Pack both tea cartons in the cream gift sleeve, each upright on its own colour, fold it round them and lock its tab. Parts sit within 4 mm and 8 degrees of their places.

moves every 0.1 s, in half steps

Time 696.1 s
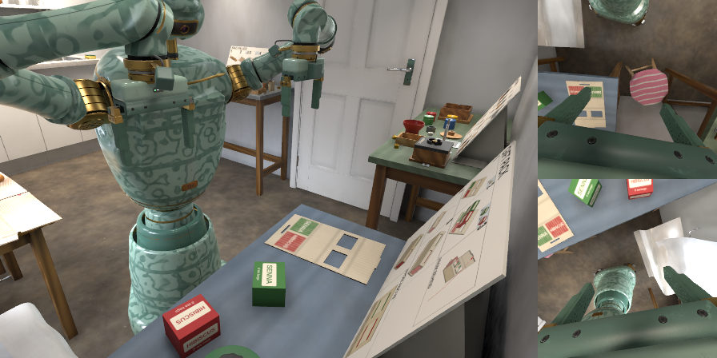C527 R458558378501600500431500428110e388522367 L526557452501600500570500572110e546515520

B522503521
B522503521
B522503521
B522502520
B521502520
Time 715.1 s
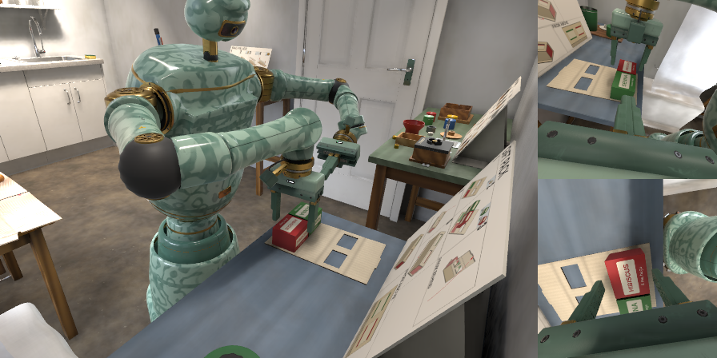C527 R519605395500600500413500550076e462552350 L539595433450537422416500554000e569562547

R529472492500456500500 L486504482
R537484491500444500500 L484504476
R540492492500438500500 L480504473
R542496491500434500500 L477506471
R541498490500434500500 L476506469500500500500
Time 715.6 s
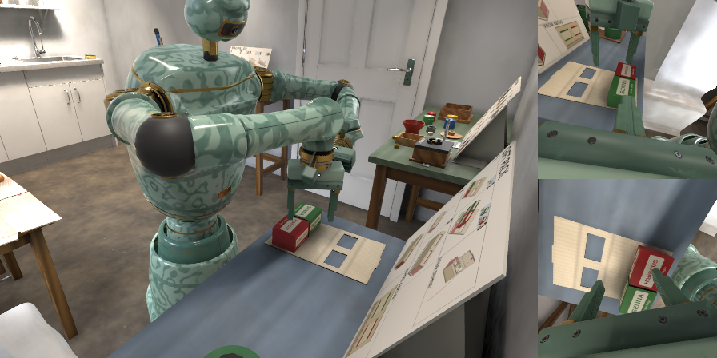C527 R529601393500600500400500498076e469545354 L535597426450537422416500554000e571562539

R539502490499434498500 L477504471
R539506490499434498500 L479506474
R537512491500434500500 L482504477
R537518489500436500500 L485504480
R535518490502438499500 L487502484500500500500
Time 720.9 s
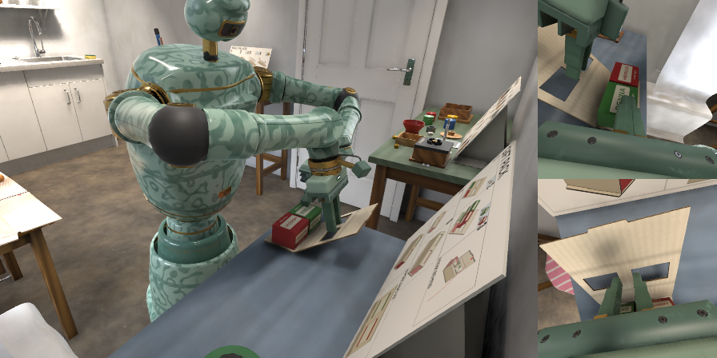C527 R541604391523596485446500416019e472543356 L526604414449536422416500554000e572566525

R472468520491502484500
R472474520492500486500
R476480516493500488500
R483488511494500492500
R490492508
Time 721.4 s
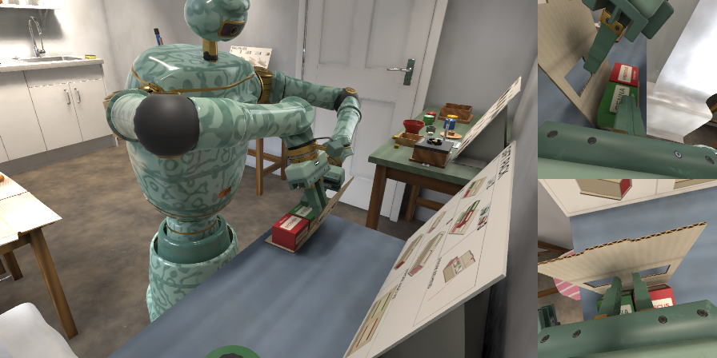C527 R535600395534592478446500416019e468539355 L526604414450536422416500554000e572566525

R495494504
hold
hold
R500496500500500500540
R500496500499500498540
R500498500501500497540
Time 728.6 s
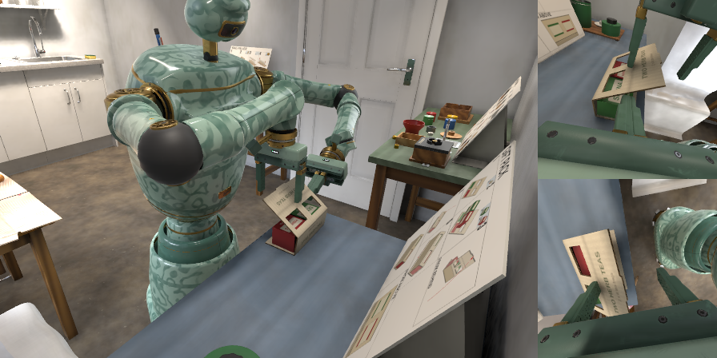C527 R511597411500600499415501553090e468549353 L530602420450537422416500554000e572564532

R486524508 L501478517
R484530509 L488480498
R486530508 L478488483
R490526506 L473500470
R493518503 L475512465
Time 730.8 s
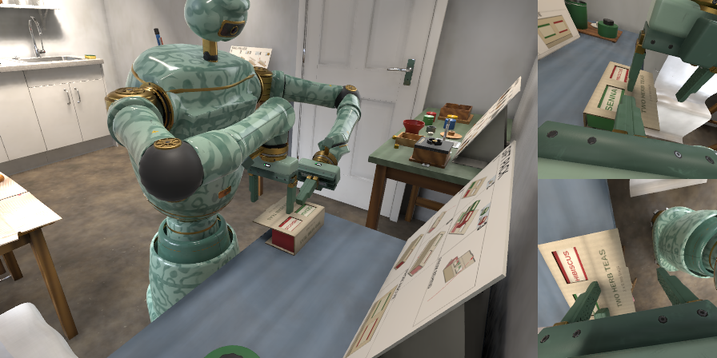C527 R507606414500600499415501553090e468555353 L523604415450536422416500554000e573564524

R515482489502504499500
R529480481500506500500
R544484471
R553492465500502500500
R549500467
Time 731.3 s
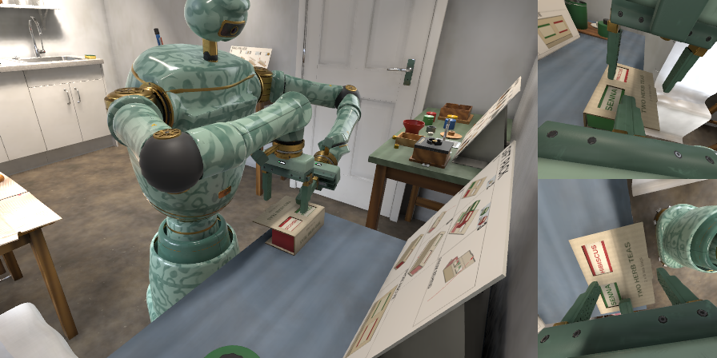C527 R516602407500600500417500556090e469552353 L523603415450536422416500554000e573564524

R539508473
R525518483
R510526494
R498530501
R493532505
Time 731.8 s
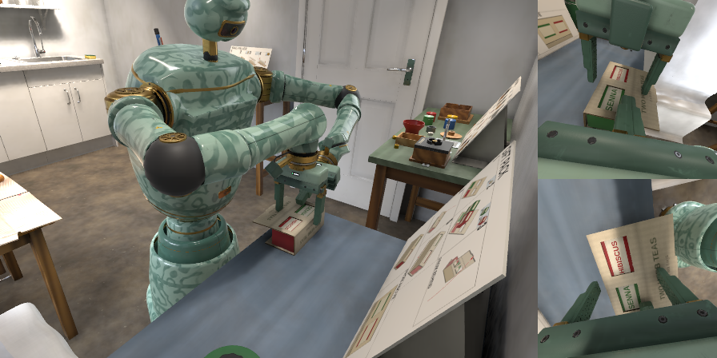C527 R522607404500600500417500556090e469554354 L523604415450536422416500554000e573564524

R492534506
R492538506
R494530502
R498520501
R498512501 L503500501504504498500
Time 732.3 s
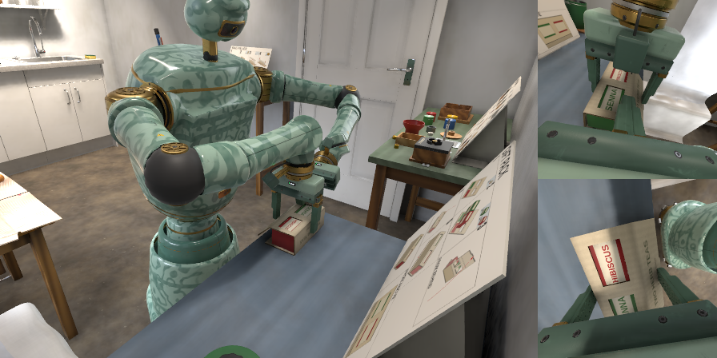C527 R521613405500600500417500556091e469558354 L523604415450536422416500554000e573564524

L505492502504506498500
L502482504502504499500
L497474508
L496482506
hold
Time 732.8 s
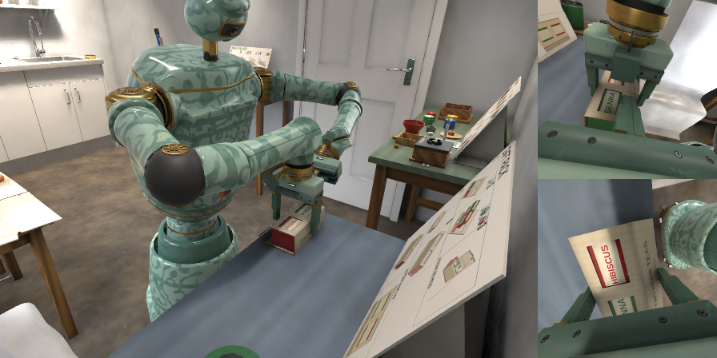C527 R521613405500600500417500556091e469558354 L523600416448538424418500557000e573561525

hold
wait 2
R496504500500500500496
hold
hold
R498504501500500500496
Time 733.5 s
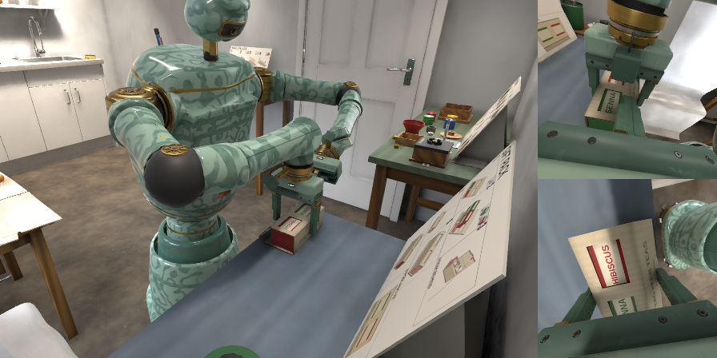C527 R521614405500600500417500556088e469558354 L523600416447538424418500557000e573561525

hold
R498504501500500500496
hold
R496502502500500500496
hold
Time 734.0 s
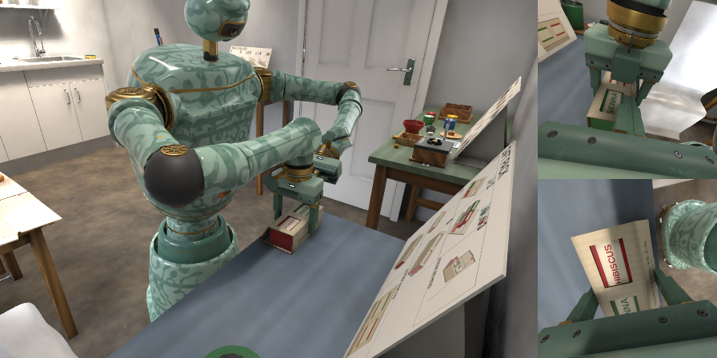C527 R521614405500600500417500556081e469558354 L523600416447538424418500557000e573561525

R498502501500500500496
hold
R498502501500500500496
hold
R498502501500500500496
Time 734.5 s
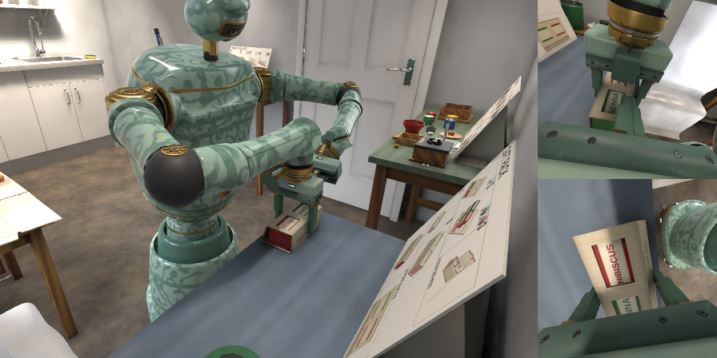C527 R521614405500600500417500556076e469558354 L523600416447538424418500557000e573561525

hold
R498502501500500500496
R498500501
R498496501
R498492501
R498490501
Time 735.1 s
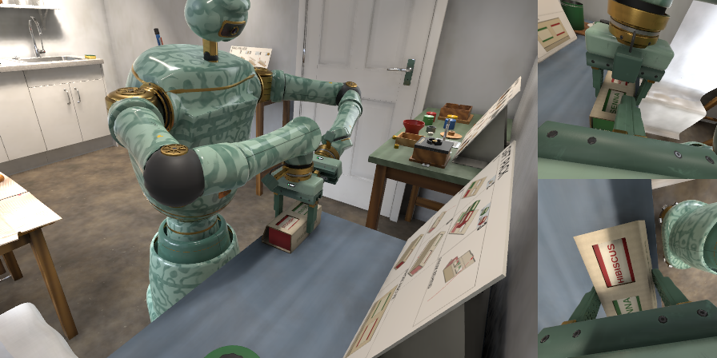C527 R521613405500600500417500556073e469558354 L523600416447538424418500557000e573561525

R500494500500500500496
R500498500
R500500500 L496504502
R500504500 L491510504
R498506501 L489514505
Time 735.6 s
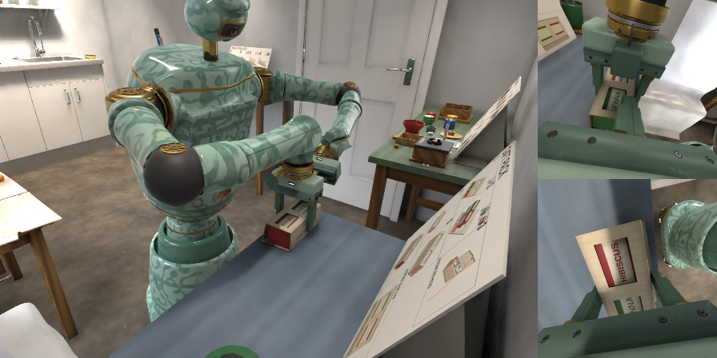C527 R521613405500600500417500556071e469558354 L523601416447538424418500557000e573562525

R498506501 L494514502
R498504501 L498512501
L498510501
L498512501
hold
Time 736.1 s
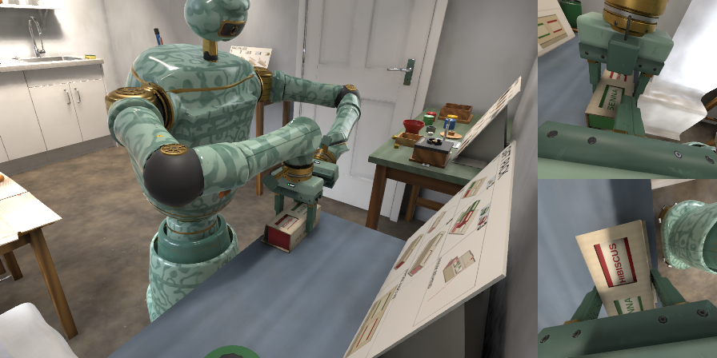C527 R520613405500600500417500556071e469558354 L522603417447537423417500557000e573564525

R500502500
hold
hold
R500500500497500499493
hold
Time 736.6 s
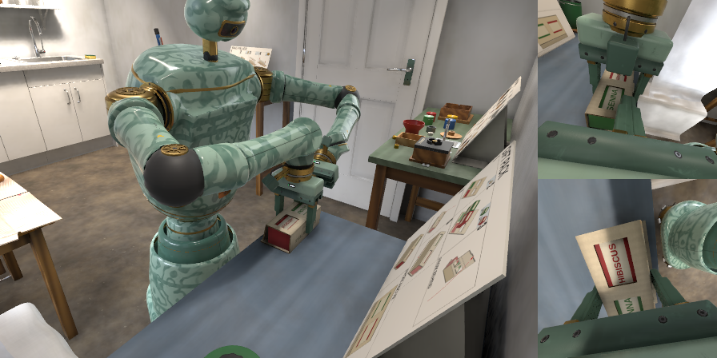C527 R520614405499600500417499556070e469558354 L522603417447536423417500556000e573564525

R500500500499500498493
hold
hold
L500508500
hold
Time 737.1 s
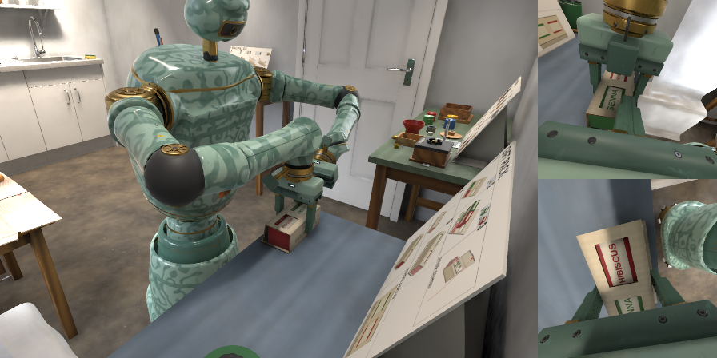C527 R520614405499600500417499556069e469558354 L522603417447536423417500556000e573564525

L501506502
R498500501499500498504 L499504503
hold
R500500500500500500504 L500506500
R500500500 L500512500
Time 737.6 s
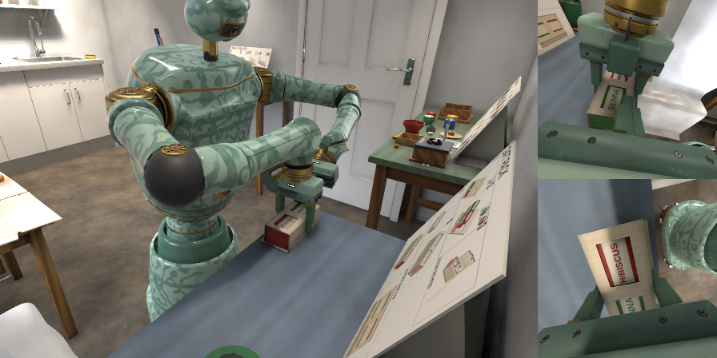C527 R521614404500600500417500556065e469558354 L522603417447537423417500556000e573564525

R498500501500500500504 L498514501
hold
hold
L501512502
hold
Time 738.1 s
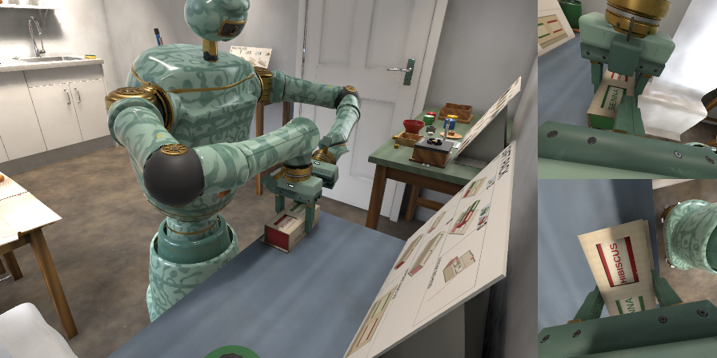C527 R521614405501600499417502556065e469558354 L522603417447536423417500557000e573565525

R498500501503500503510
hold
hold
hold
hold
hold
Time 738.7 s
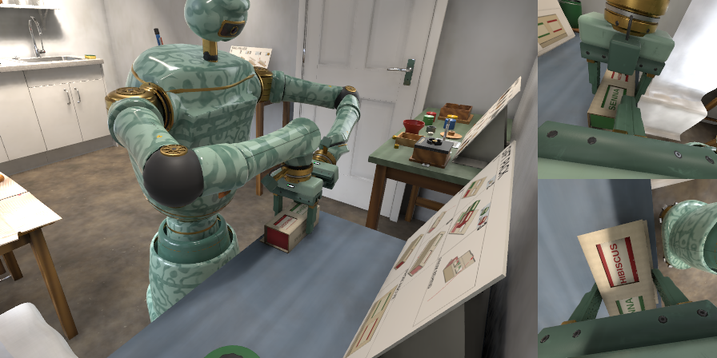C527 R520614405500600500417500556075e469558354 L522603417447536423418500557000e573565525

L500506500
L500500500
L501494502
L502486504
L502484504
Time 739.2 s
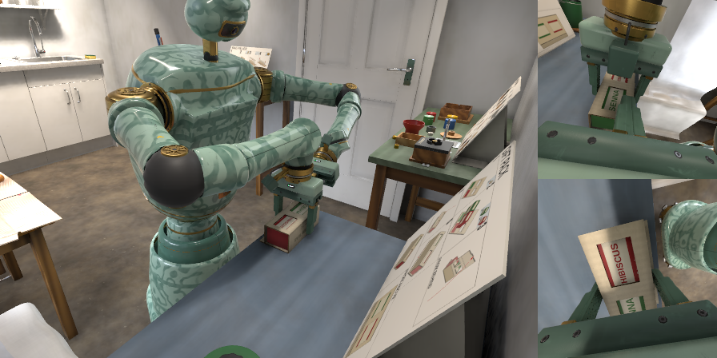C527 R520614405500600500417500556075e469558354 L522601417447538424418500557000e573562525

hold
hold
hold
R500486500500500500515 L506492510
R500470500 L516484524
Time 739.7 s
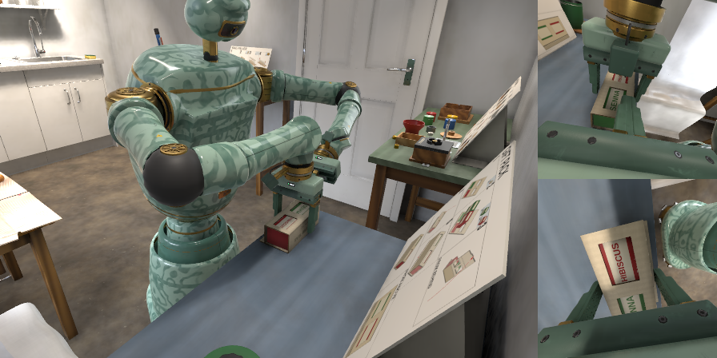C527 R521612404500600500417500556090e469558354 L524600419448538424418500557000e573561527

R497448499 L528476542
R496428495 L539468558
R490418487 L545464566
R485422480 L544466564
R485440480 L531474548
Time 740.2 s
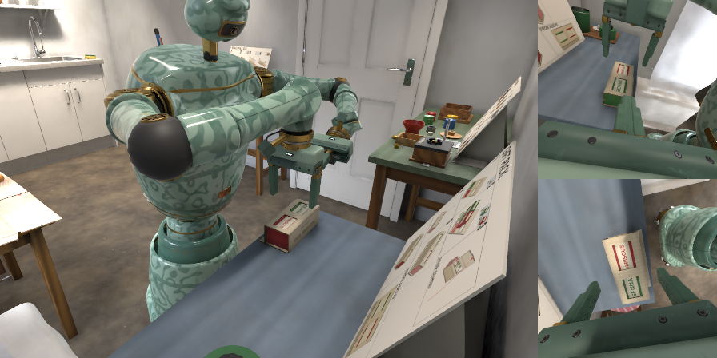C527 R518594402501600500417500556090e466546352 L534592433448538423417500556000e569561546

R489460483e488482496 L519484531
R494480490 L510492513
hold
L498498501
hold
hold
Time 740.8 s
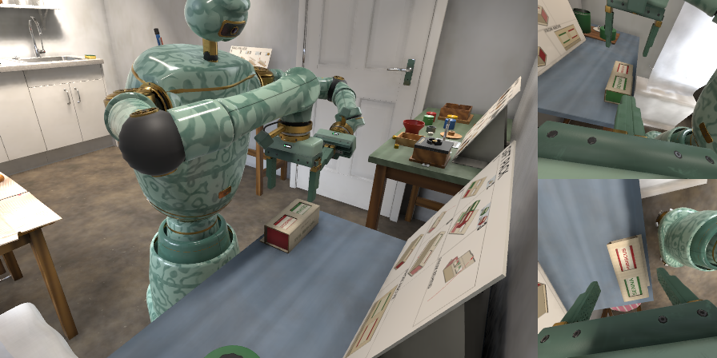C527 R517589399500600500417500556090e463544351 L536590437447538424418500557000e568560551

L500500500
hold
R499498503
hold
hold
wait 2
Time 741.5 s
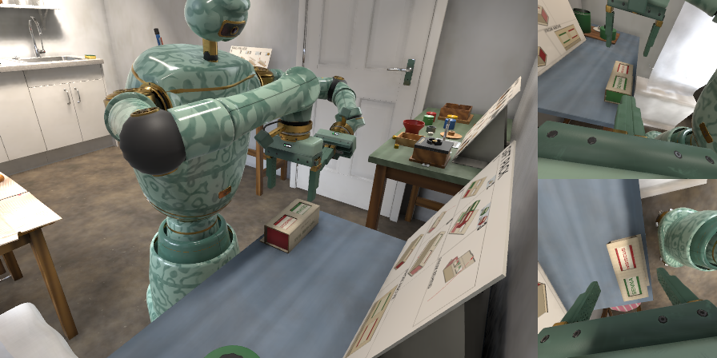C527 R517589400500600500417500556090e464544351 L536590437447538424418500557000e568560551

hold
hold
hold
hold
hold
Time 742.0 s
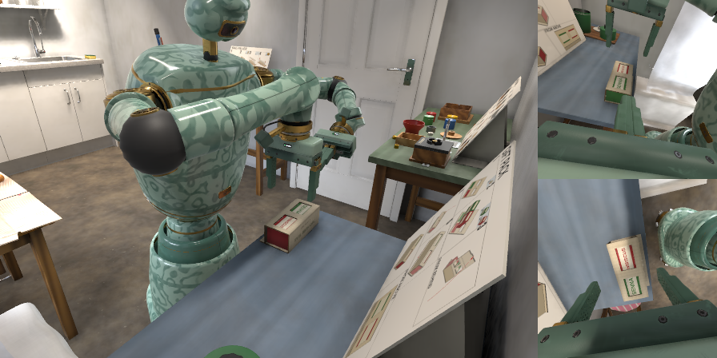C527 R517589400500600500417500556090e464544351 L536590437447538424418500557000e568560551

done
